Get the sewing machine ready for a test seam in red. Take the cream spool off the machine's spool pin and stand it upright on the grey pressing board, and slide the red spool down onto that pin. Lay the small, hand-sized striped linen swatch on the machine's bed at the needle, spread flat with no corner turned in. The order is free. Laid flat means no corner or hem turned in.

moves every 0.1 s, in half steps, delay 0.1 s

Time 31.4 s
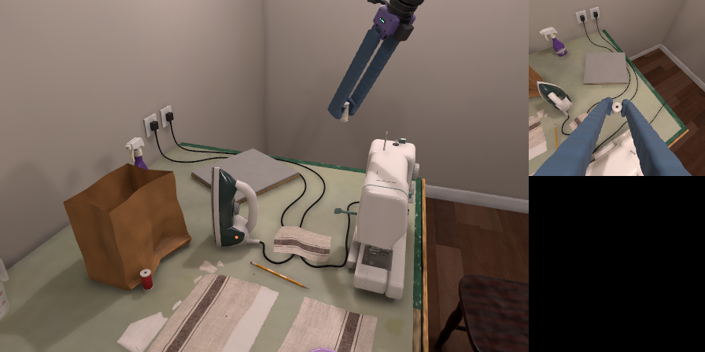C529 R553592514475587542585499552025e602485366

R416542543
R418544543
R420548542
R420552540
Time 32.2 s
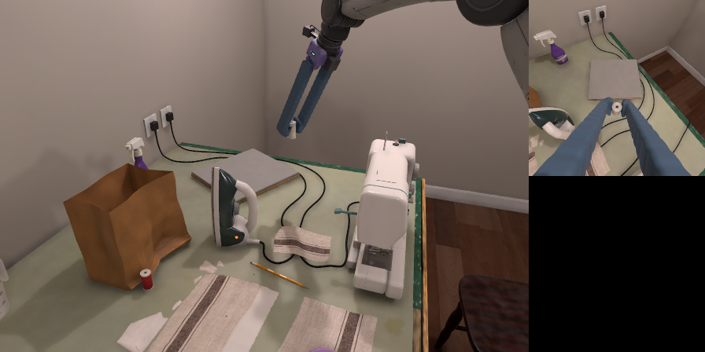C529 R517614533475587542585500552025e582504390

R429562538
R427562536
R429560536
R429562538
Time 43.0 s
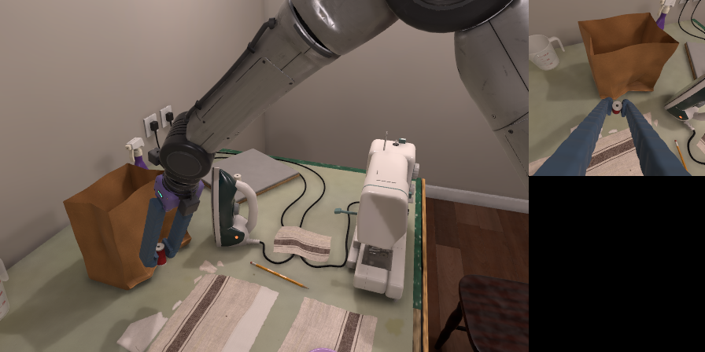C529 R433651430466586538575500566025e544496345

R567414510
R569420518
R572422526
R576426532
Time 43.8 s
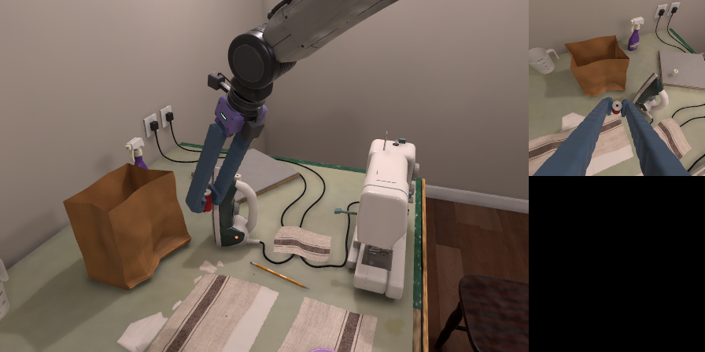C529 R464619439466586537575501566025e574480337

R578442547
R580442549
R580442549
R580444547
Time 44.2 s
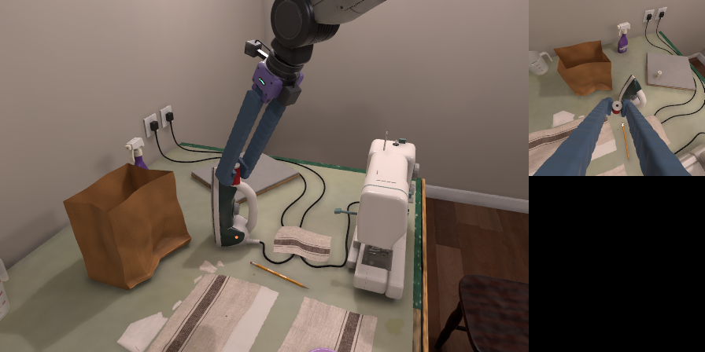C529 R481606449466586537575501566025e585477336

R580448547
R582448547
R584452547500504498500
R584456547
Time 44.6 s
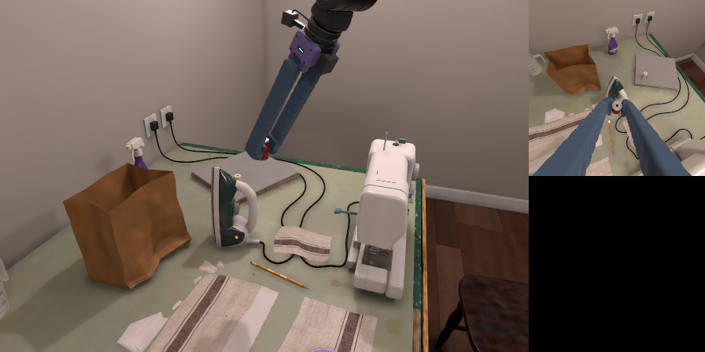C529 R499595460466586537575501566025e593475335

R586458547
R590462548502504496500
R593466546502506496500
R593472544
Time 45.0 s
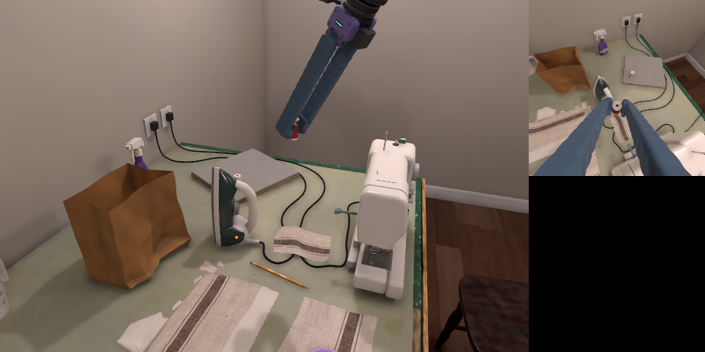C529 R518586470467586538576501565025e599474335

R595478544500506498500
R597484544500506498500
R597490542500508498500
R599498538502508496500
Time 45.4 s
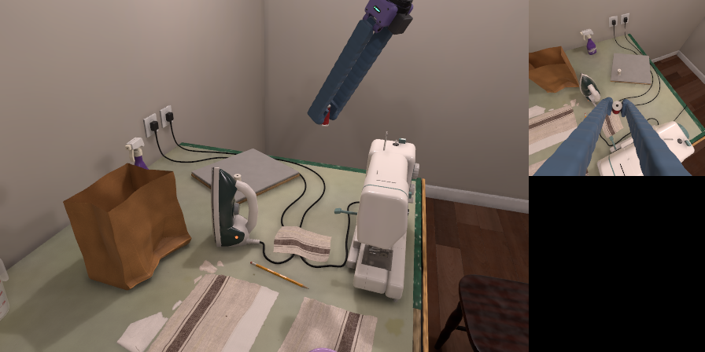C529 R538581480467586538578502563025e605474337

R599502538502508496500
R599506538500508496500
R599508538500510496500
R599510538500510498500
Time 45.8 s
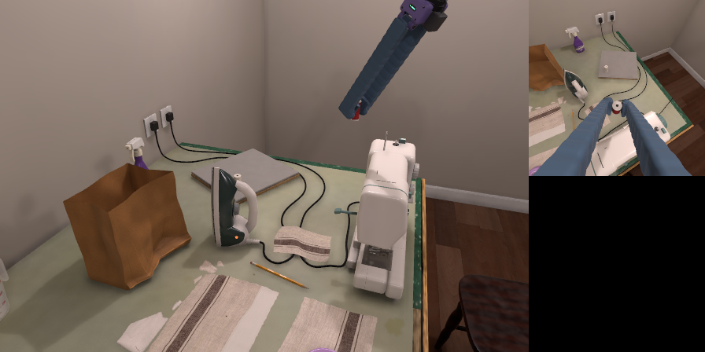C529 R560582488470586540581501559025e609475341

R597510534502508498500
R582522529502506496500
R558532521500506496500
R531538513
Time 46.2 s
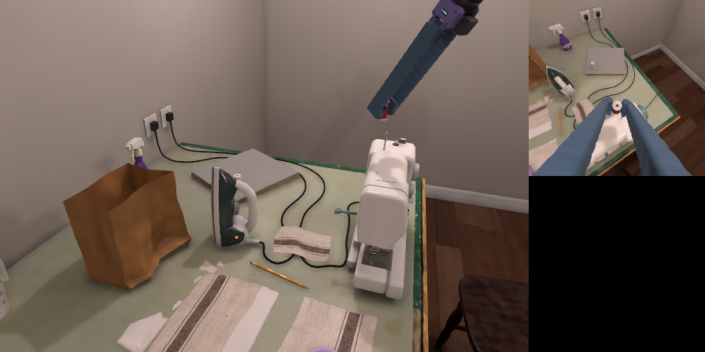C529 R580585496471586542584502555025e614476346

R512536505
R502518500
R500504498
hold
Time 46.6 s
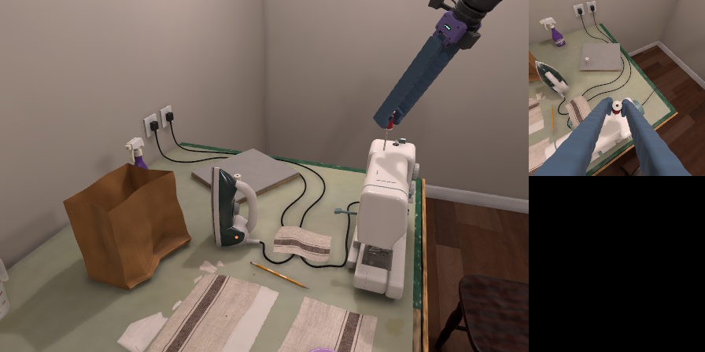C529 R584593498473587542585500553025e615477348

hold
hold
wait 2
R500498502
hold
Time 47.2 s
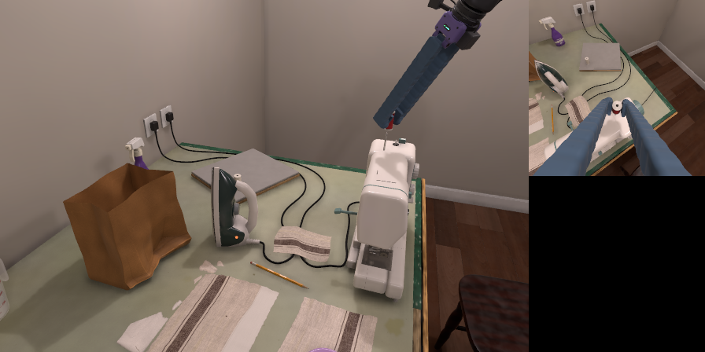C529 R584592498473587542585500553025e615477348

R500498500
hold
hold
hold
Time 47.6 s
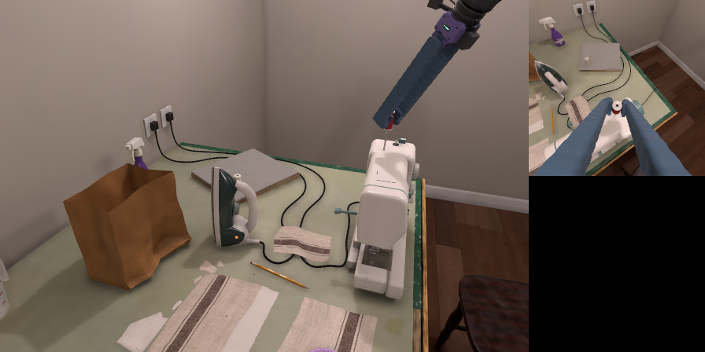C529 R584593498473587542585500553025e615477348

R500500498
R500502498
R500506498
R500508500
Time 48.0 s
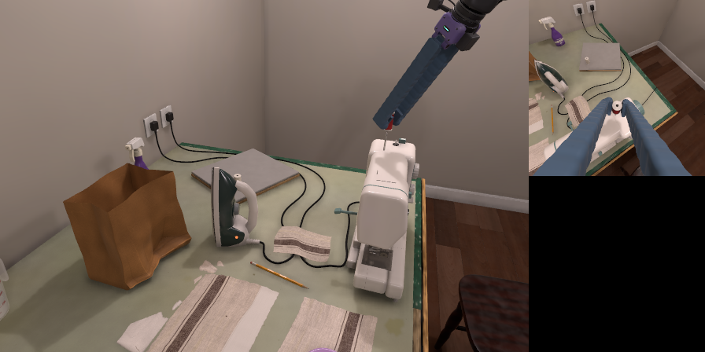C529 R584593498473587542585500553025e615477348

R500510500
R502510498
R502508498
R500508500
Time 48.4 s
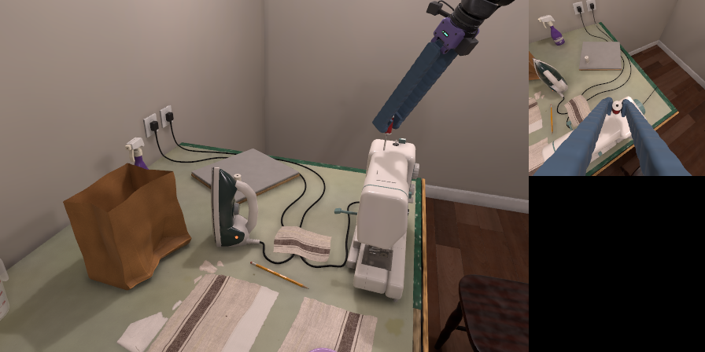C529 R584596498473587542585500553025e615477349

R500510500
R500510500
R500508500
R500508500
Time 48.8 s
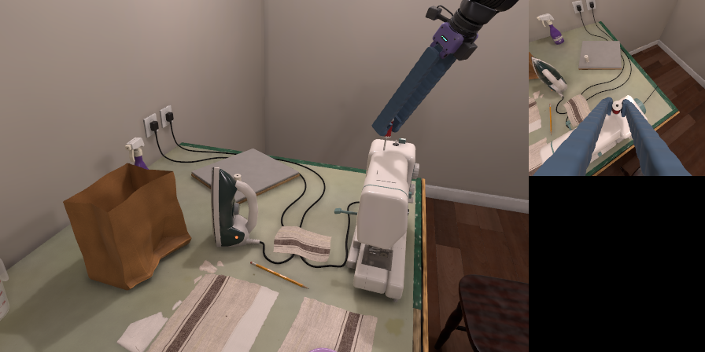C529 R584598498473587542585500553025e615477349

R500510500
R502508498
R502508498
R500508500
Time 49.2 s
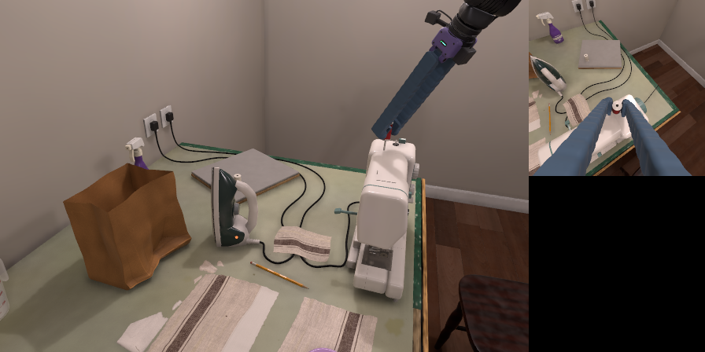C529 R584601498473587542585500553025e615478350

R500510500
R500510500
R500508500
R502510500
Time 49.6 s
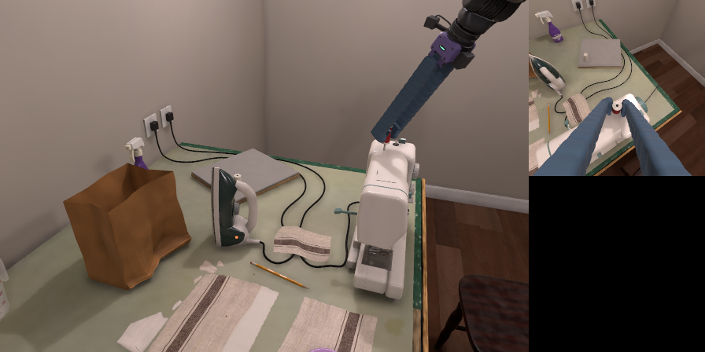C529 R584603498473587542585500553025e615478351

R502510498
R500508498
R500508498
R500510500
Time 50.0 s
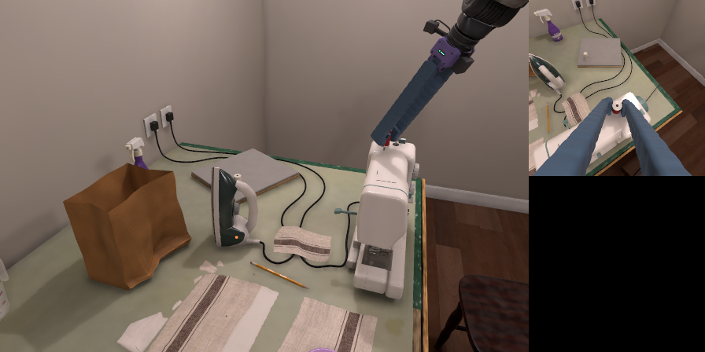C529 R584606497473587542585500553025e615478351

R500508500
R500508500
R500508500
R500510500
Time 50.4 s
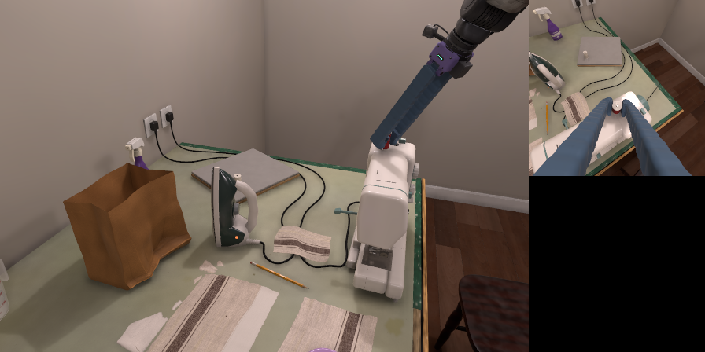C529 R584608498473587542585500553025e615478352

R502508498
R500498500
hold
R500498500
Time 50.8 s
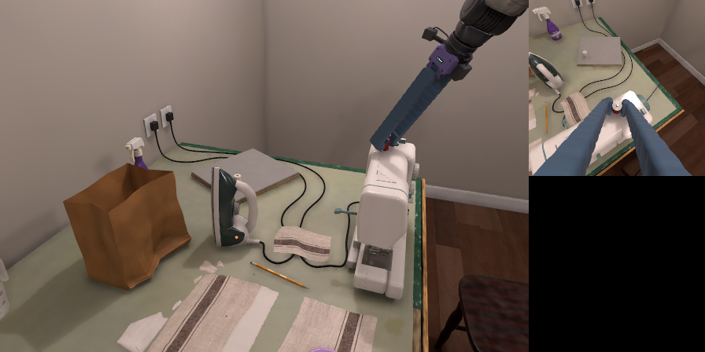C529 R584609498473587542585500553025e615478352

hold
hold
hold
R502498498500500500517
hold
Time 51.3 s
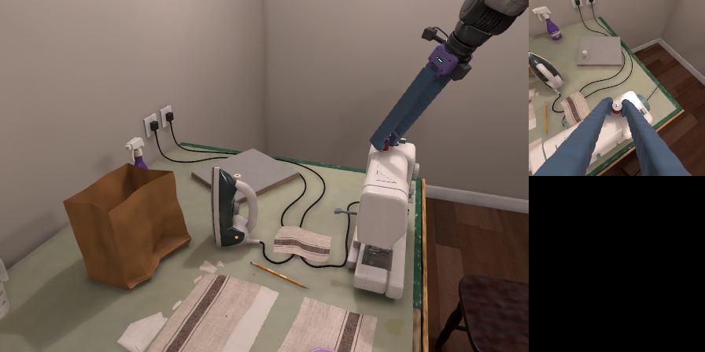C529 R584609498473587542585500553025e614479353

hold
hold
hold
R500478500
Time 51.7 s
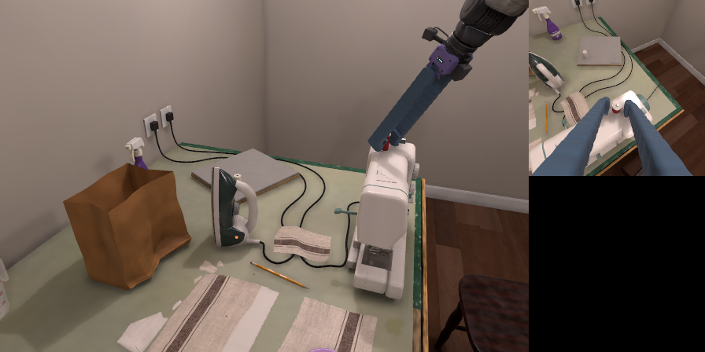C529 R584609498473587542585500553042e615478352

R500448500
R486434499496496496500
R462436501493488491497
R440460503489480485500
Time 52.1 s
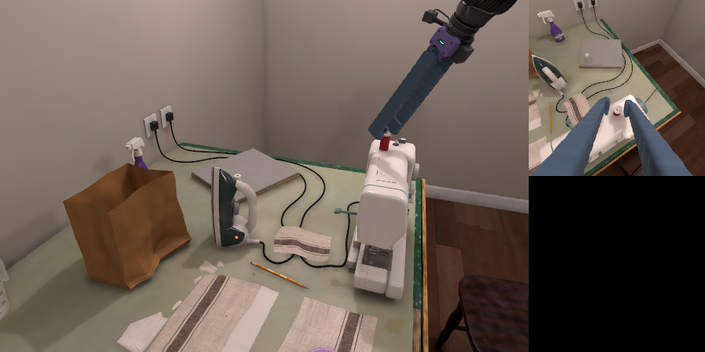C529 R582599497474588540583499555042e614478350

R428484498486476481495
R422500500484474481500
R420506501484474481500
R420508499486474481500
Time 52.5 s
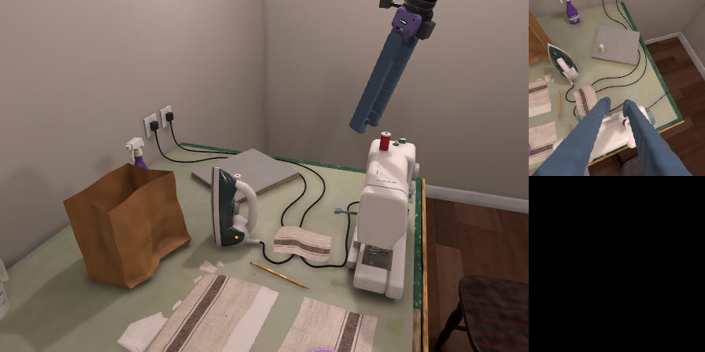C529 R566596497482595526572494569037e606483362

R420514495486474481497
R420528495483472483500
R420544493483472483500
R426562492485474485500
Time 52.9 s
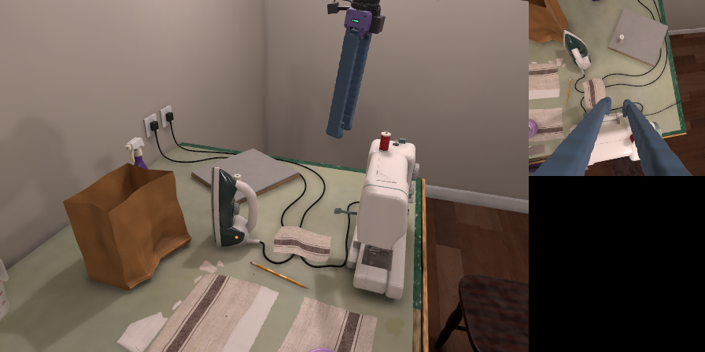C529 R548600497494599512555493583034e591494379

R435578487487478487500
R451592486491482491500
R463600485492486495497
R475598484494488498500
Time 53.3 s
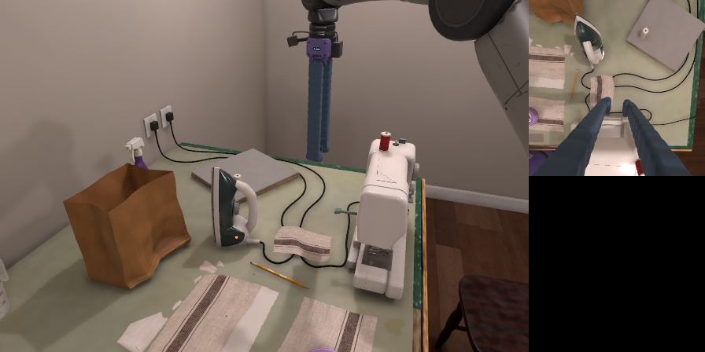C529 R535619494503600503541496591034e577508392

R481604484496492500500
R483604485498494500500
R487602485498494500500
R491602485498494500500
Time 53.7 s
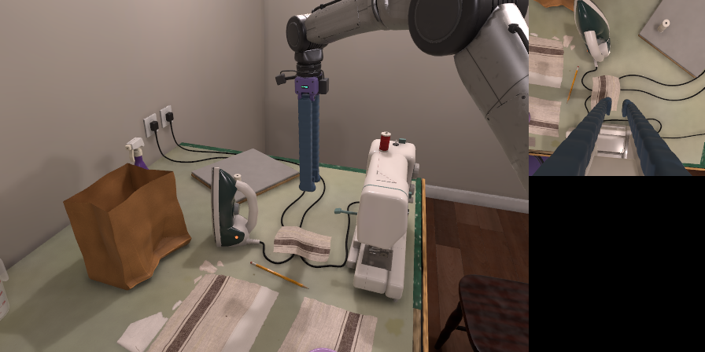C529 R531642491506600499536499593031e571514396

R495602484498494500500
R499600486
R503600486500498500500
R507582489
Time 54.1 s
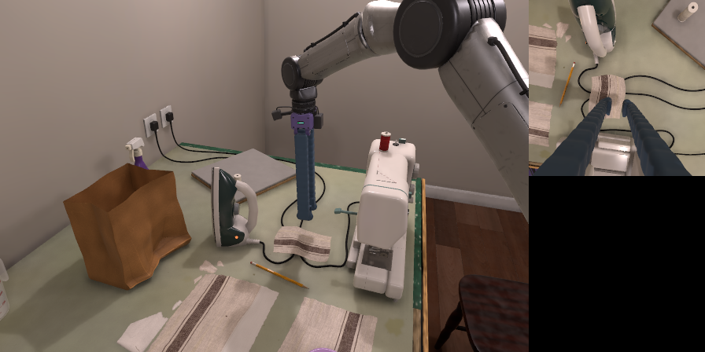C529 R530666488507600497532500595031e568519400

R507558491
R507530493
R504510498
hold
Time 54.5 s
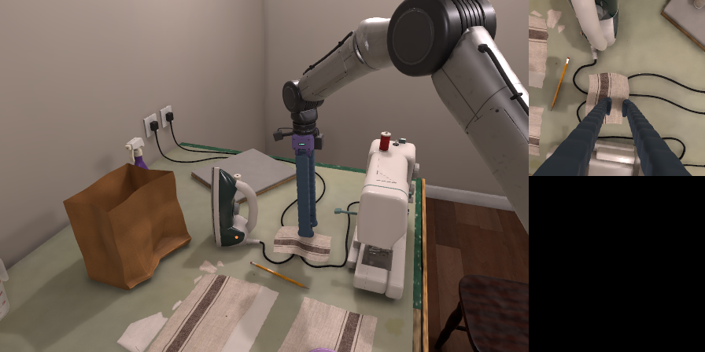C529 R531677486507600497532500595031e567523402

hold
hold
R500498498500498502500
R498502498
R498506500502500502500
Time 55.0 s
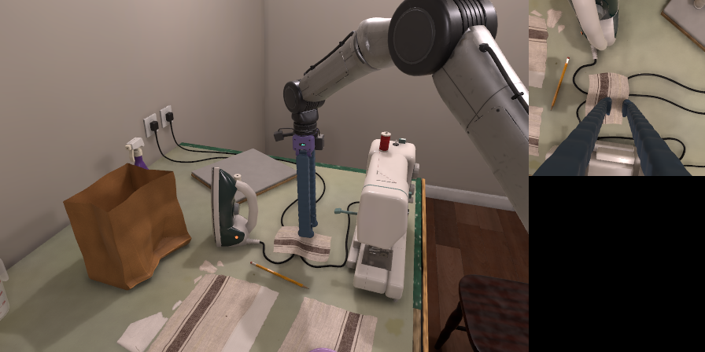C529 R531678486506600498532500595031e567522402

R498508500502500504500
R500508498
R500508500500498502500
R498508500500498502500
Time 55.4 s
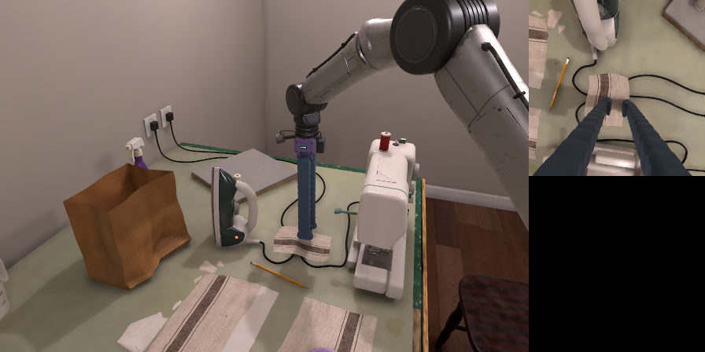C529 R531680486504600498531500595031e568522402

R500506500
R502506498
R500508500
R500508500
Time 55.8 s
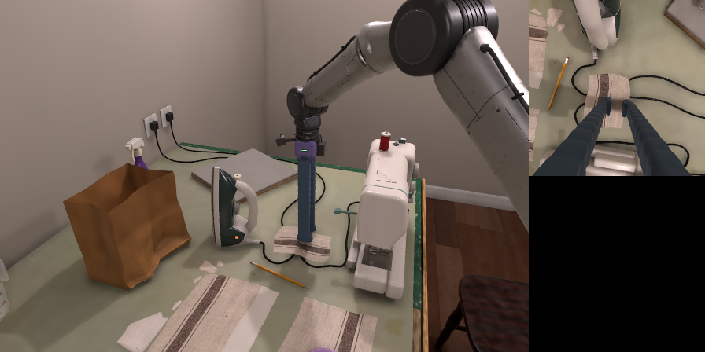C529 R530682486503600498530501595031e568523403

R502508500
R502496500500500500497
R500496498500500500500
R500498498
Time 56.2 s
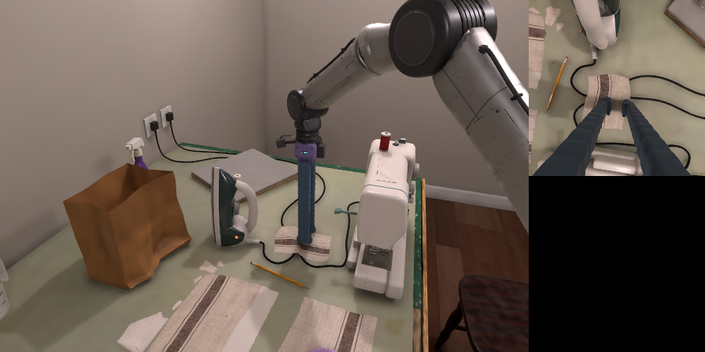C529 R530683486503600498530500595028e568523403

hold
hold
hold
hold
hold
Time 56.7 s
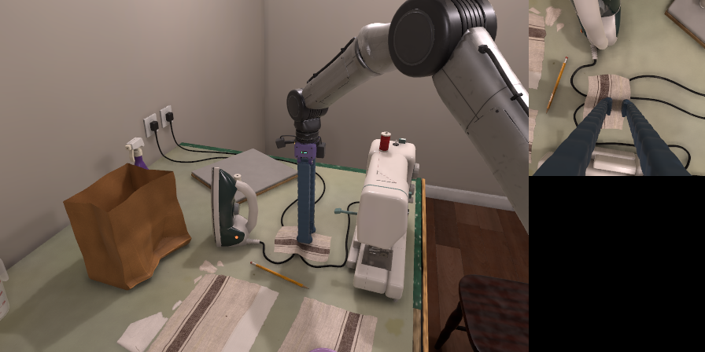C529 R530683486503600498530500595028e567523403

R502500500
R502500500500500500490
R502500498500500500490
R502500498500500500490
R500500498500500500491
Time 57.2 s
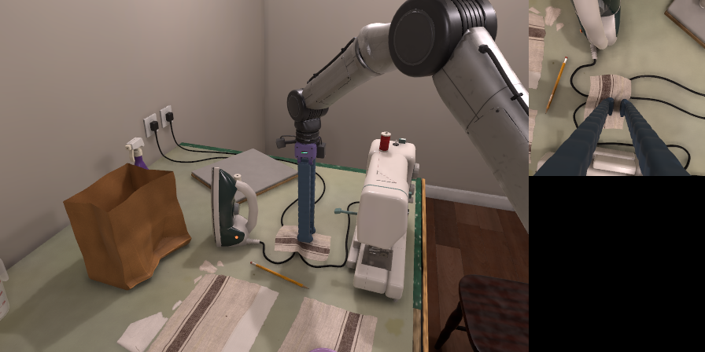C529 R530683486503600499530500595015e568523403

R500500498500500500493
R500500498500500500495
hold
hold
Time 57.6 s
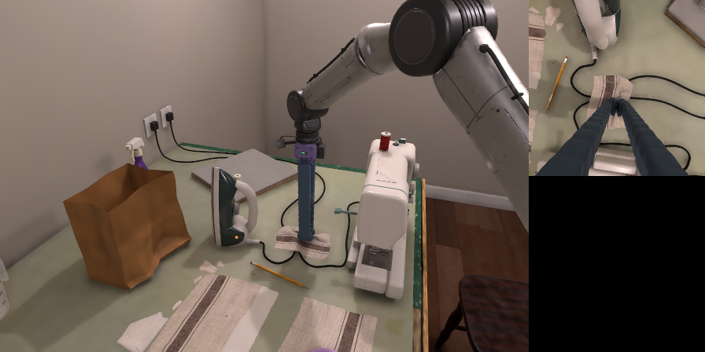C529 R530683486503600499530500595002e567523403

hold
hold
hold
hold
hold
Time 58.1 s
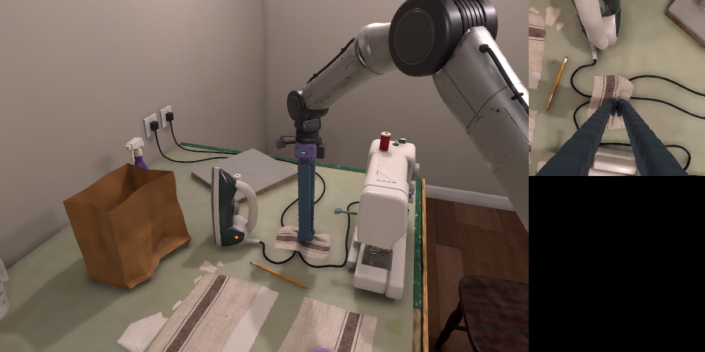C529 R530683486503600499530500595002e567523403

hold
hold
hold
hold
hold
hold
hold
hold
hold
hold
hold
hold
hold
hold
hold
hold
hold
R502500500
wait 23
R499474490
R496448482
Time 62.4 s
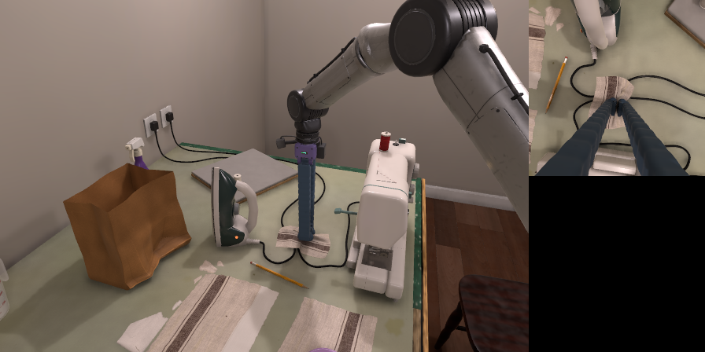C529 R530683486503600499530500595002e568523403

R492428477500502500500
R492428477500506500500
R490424473500514502500
R489418469500524504500
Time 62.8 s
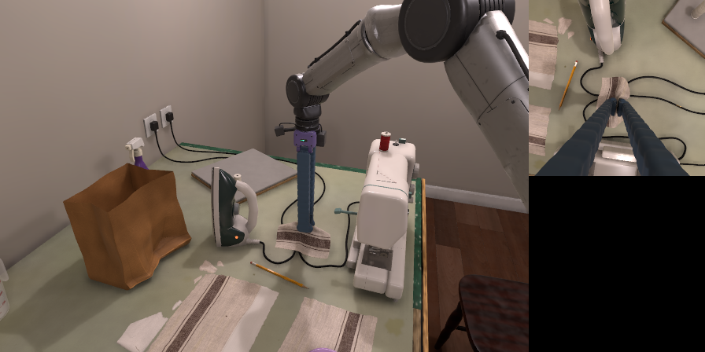C529 R529671482503600500532499595002e569515396

R491426469500530504500
R493440469500534502500
R495458469498536502500
R497472470498536502500
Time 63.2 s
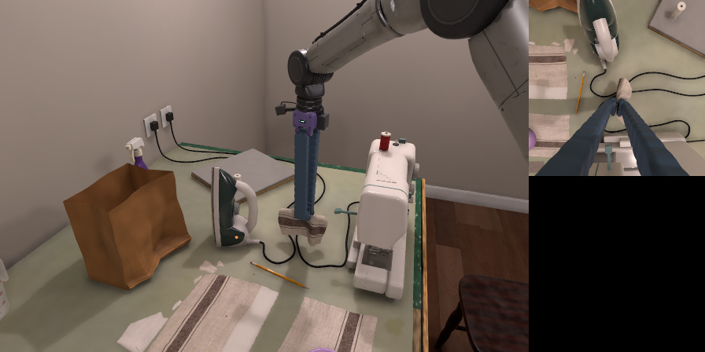C529 R526655475500600501552499586002e572506387

R496488472498536500500
R496492472498534500500
R498498472498534500500
R500496472500536500500
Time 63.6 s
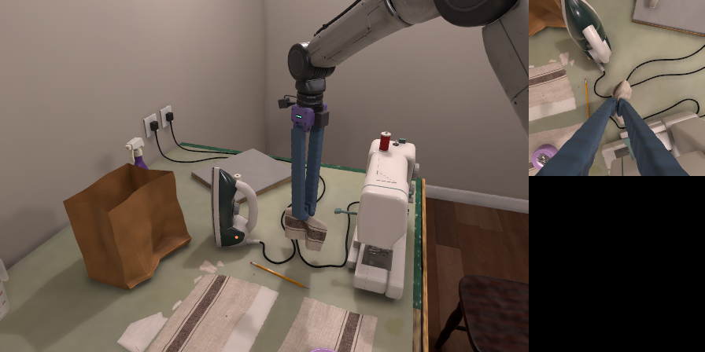C529 R525652469500600500573500569002e573502382

R499496470500536500500
R498496472498536500500
R500498472498536500500
R498496472498534500500
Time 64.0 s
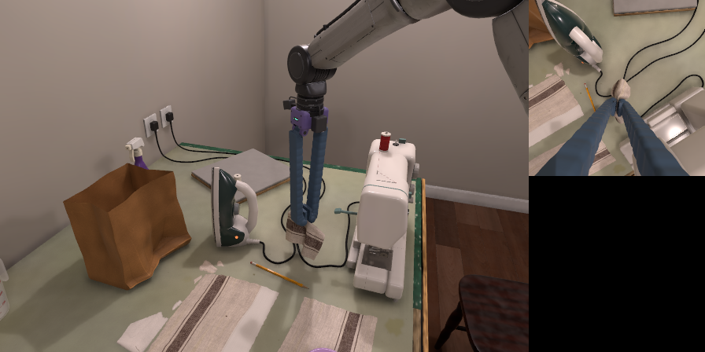C529 R525652462500600501589500546002e573499378

R499494470498534500500
R500496470498536500500
R505498468500536500500
R509498467500536500500
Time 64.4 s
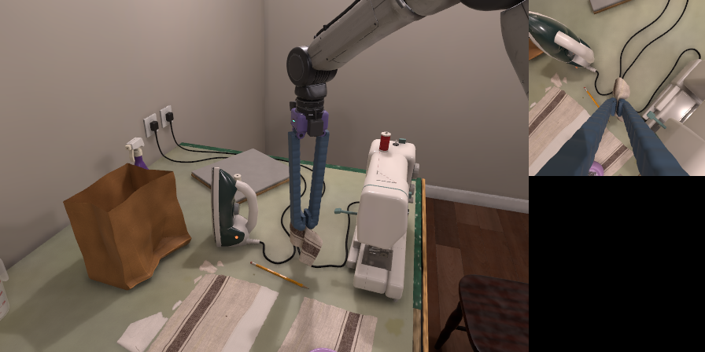C529 R524652456500600500598500521002e573496374

R515498463498534500500
R523502462498534500500
R532502458498536500500
R538502455498536500500
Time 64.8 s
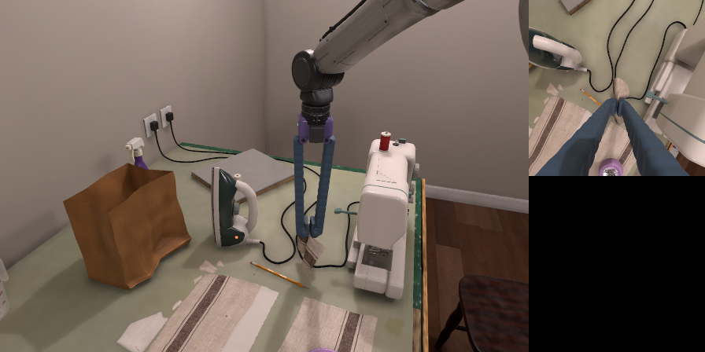C529 R527652448500600500600500494002e576492369

R538504457500532500500
R535504461500528500500
R526502472498520500500
R515500485498512498500
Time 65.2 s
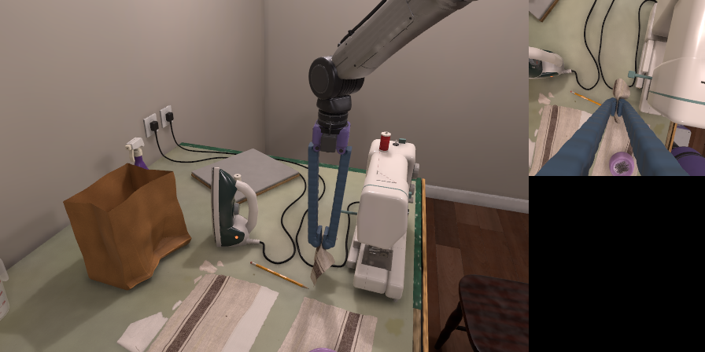C529 R535654439499600501595501470002e581487362

R507498493498506498500
hold
hold
hold
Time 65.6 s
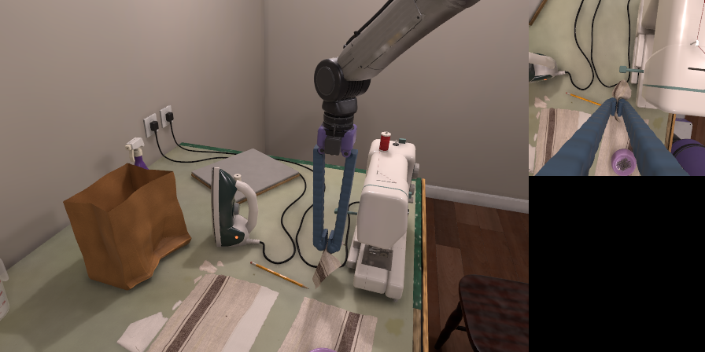C529 R537654437500600500593500464002e582486361

R500498500
hold
hold
hold
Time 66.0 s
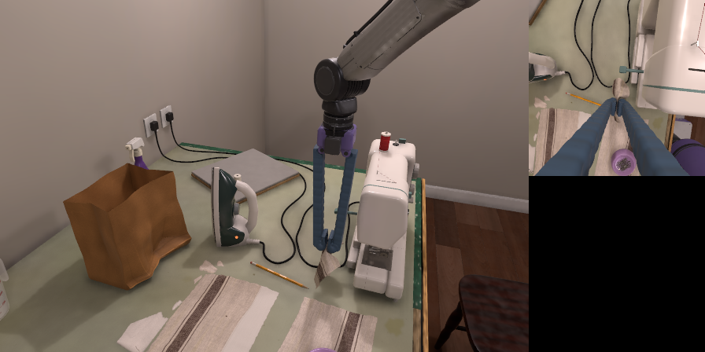C529 R537654437500600500593500464002e582486361

hold
hold
hold
hold
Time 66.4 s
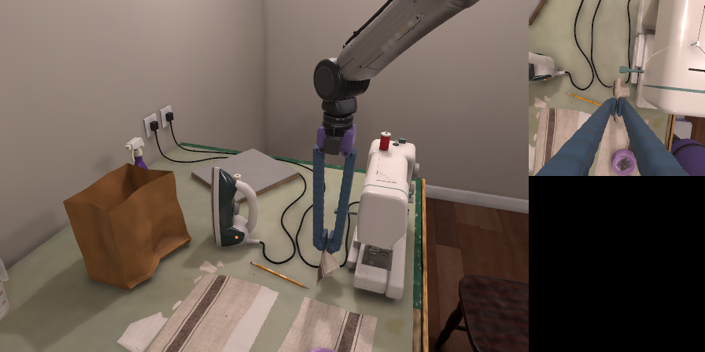C529 R537654437500600500593500464002e582486361

hold
hold
hold
hold
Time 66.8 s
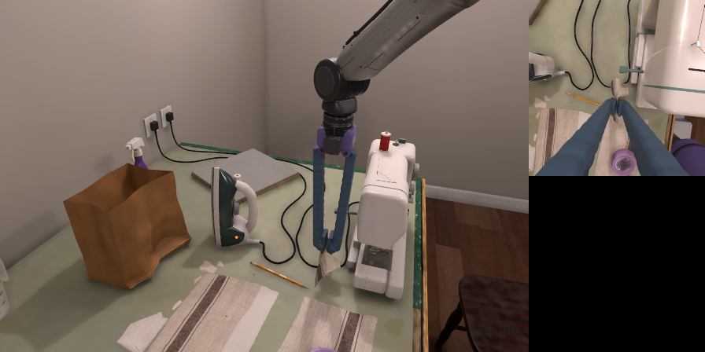C529 R537654437500600500593500464002e582486361

hold
hold
hold
hold
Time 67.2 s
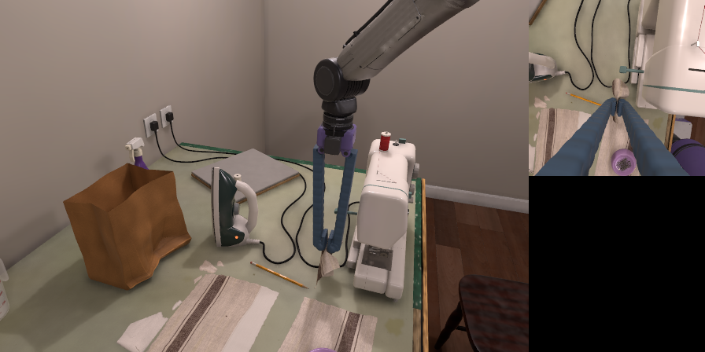C529 R537654437500600500593500464002e582486361

hold
hold
hold
hold
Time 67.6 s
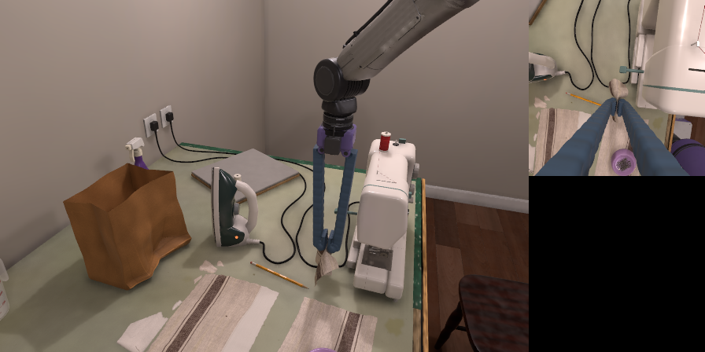C529 R537654437500600500593500464002e582486361

hold
hold
hold
hold
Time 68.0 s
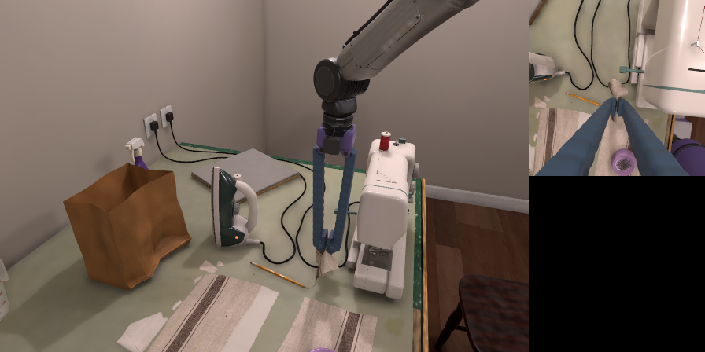C529 R537654437500600500593500464002e582486361

hold
hold
hold
hold
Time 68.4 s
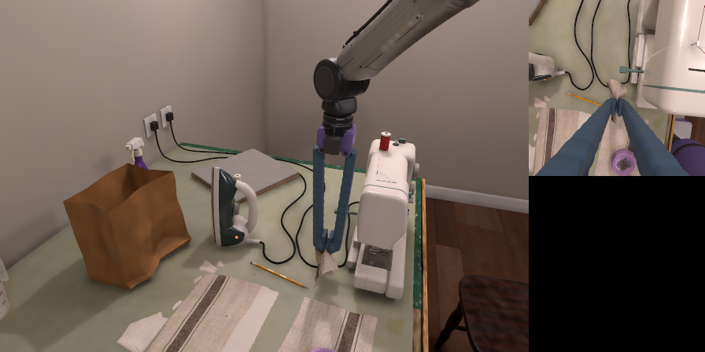C529 R537654437500600500593500464002e582486361

hold
hold
hold
hold
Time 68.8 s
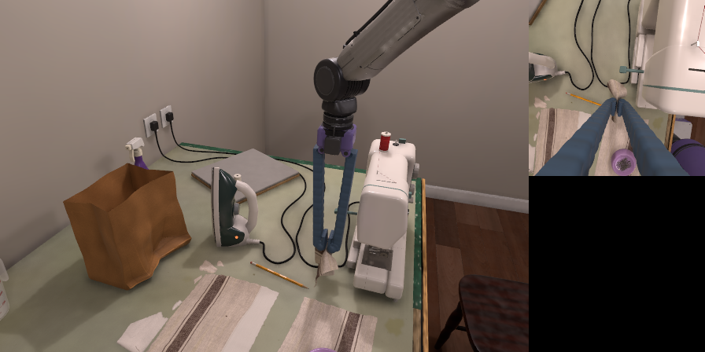C529 R537654437500600500593500464002e582486361

hold
hold
hold
hold
